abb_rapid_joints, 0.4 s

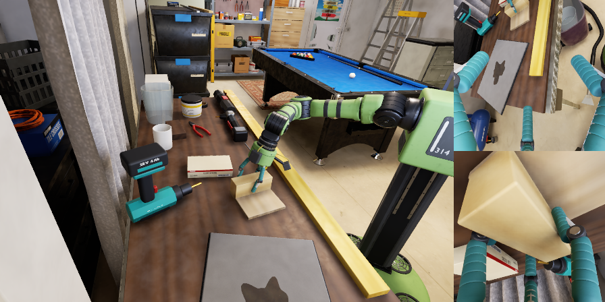R joints -30 75 36 104 65 -83 40, 400 -559 38, 28 -20 -94, 58 81 0, 63. L joints 76 30 -43 80 -61 89 -62, 495 35 280, -19 -85 -49, -92 33 -22, 102. Torso joints 633. Camera 1042 -301 581, -75 -41 -52, -51 86 5
T_ROB_R: MoveAbsJ [-29.9,74.8,36.0,103.9,65.5,-82.7,40.4], vmax, fine, tool0;
T_ROB_R: g_MoveTo 63.4;
T_ROB_L: MoveAbsJ [75.6,30.4,-42.6,80.4,-60.7,89.5,-62.0], vmax, fine, tool0;
T_ROB_L: g_MoveTo 102.0;
Set_torso [633.0];

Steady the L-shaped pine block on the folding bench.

T_ROB_R: MoveAbsJ [-29.2,75.1,38.3,104.5,66.3,-85.8,40.1], vmax, fine, tool0;
T_ROB_R: g_MoveTo 32.0;
T_ROB_L: MoveAbsJ [75.5,30.6,-42.4,80.7,-60.6,89.5,-62.0], vmax, fine, tool0;
